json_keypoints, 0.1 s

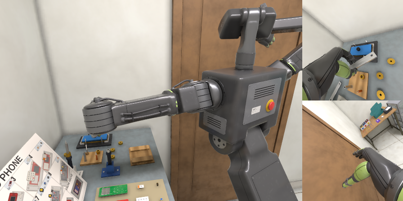R 215 -382 586, 82 -55 -14, -57 -80 -20, 96, tips 15 -12 123, 21 106 124, 4 106 125, -13 107 122, -28 104 102. L 489 476 118, 4 0 -100, -97 -23 -4, 16, tips 14 -32 124, 23 -63 125, 7 -63 125, -10 -43 56, -22 -42 51. Base. Camera -399 636 578, 83 -46 -32, -49 -87 -2
{"right": {"points": [116.4, -315.9, 603.3, 248.1, -336.0, 597.8, 181.8, -428.3, 574.2], "thumb": [14.9, -12.0, 123.1], "index": [21.1, 105.6, 124.2], "middle": [3.9, 106.3, 125.3], "ring": [-12.5, 106.7, 121.6], "little": [-28.1, 104.4, 102.2]}, "left": {"points": [484.7, 475.1, 237.7, 471.7, 471.4, 117.1, 507.1, 479.8, 118.5], "thumb": [14.2, -31.9, 124.1], "index": [22.9, -63.2, 125.1], "middle": [6.8, -63.4, 125.0], "ring": [-10.3, -42.9, 56.0], "little": [-22.2, -41.7, 50.6]}, "base": [0.0, 0.0, 0.000]}

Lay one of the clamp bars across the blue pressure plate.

{"right": {"points": [116.6, -315.9, 603.2, 248.2, -336.1, 597.6, 182.0, -428.3, 574.0]}, "left": {"points": [509.4, 487.1, 235.5, 505.1, 482.0, 115.2, 523.8, 493.3, 116.0], "thumb": [17.3, -54.8, 115.0], "index": [21.4, -51.0, 121.1], "middle": [6.0, -52.0, 120.1], "ring": [-10.5, -43.2, 56.0], "little": [-21.8, -41.7, 50.5]}, "base": [0.1, 0.0, 0.000]}
